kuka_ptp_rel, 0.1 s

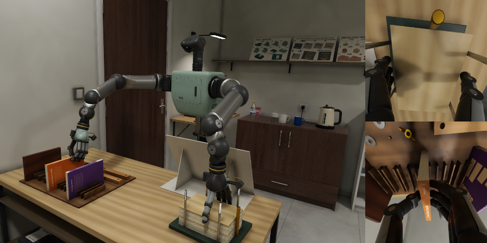R joints 93 22 -112 58 -54 3 29, 769 -199 130, 36 6 -93, -19 98 -1, 11, tips 0 -15 144, 23 14 147, 0 13 146, -23 13 147. L joints 93 42 -127 43 -67 25 -77, 614 547 90, -1 2 -100, 99 14 0, 126, tips 0 81 142, 23 -77 145, 0 -77 145, -23 -77 145. Torso joints 768. Base. Camera 1349 1002 592, -74 -64 -21, -66 75 4

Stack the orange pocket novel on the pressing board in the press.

R: PTP_REL {A1 0.12, A2 0.08, A3 0.05, A4 0.15, A5 -0.11, A6 -0.02, A7 0.03}
R: GRIP(0.0)
L: PTP_REL {A1 0.18, A2 0.13, A3 0.02, A4 0.21, A5 -0.12, A6 -0.09, A7 -0.01}
L: GRIP(126.0)
L: SET_index({index_x 0.0, index_y -1.2, index_z -0.3})
